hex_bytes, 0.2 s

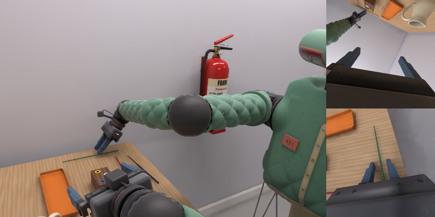R -261 553 1039, -55 78 -30, -47 0 88, 33. L -121 328 481, -58 19 79, -79 13 -60, 110. Camera 579, 1 32 95, 100 -3 0

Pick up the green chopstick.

7F780081D800800800B34800800802800800800000
